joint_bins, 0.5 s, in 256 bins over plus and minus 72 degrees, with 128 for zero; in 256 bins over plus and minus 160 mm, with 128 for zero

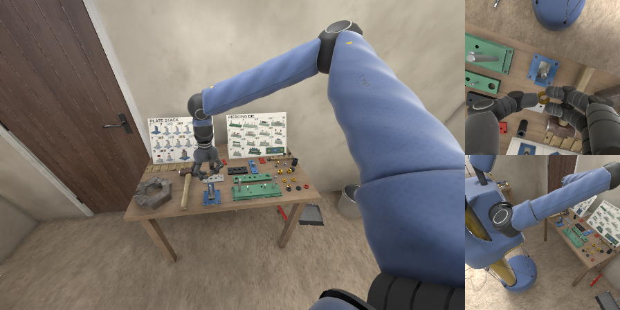R joints 113 23 -118 111 -64 13 78, 696 -39 946, 0 2 -100, -14 99 2, 10, tips 0 -18 158, 15 14 160, -15 15 161. Torso joints 674. Base. Head -14 38. Camera 141 -25 1502, 76 -19 -62, -24 -97 0

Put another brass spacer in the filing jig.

126 129 126 133 131 123 122 0 128 128 128 128 128 128 128 128 128 128 128 128 128 128 128
